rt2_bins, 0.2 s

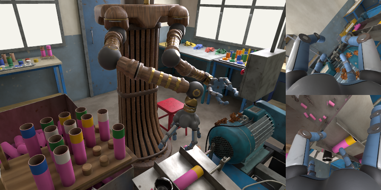R 742 -157 948, 4 -19 -98, 99 10 3, 68, tips 0 -44 179, 135 0 166, 0 44 179, -134 0 167. L 644 247 1085, 97 -26 0, -26 -97 0, 79, tips 0 50 179, 49 0 179, 0 -49 179, -49 0 179. Base. Camera 1322 -666 1598, -80 40 -45, 44 90 1

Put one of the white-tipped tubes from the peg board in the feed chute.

0 113 104 154 131 128 109 164 128 128 128 131 128 125 128 128 128 123 128 125 128 128 128 128 128 128 152 128 128 128 128 128 128 128 128 128 128 128 128 128 128 128
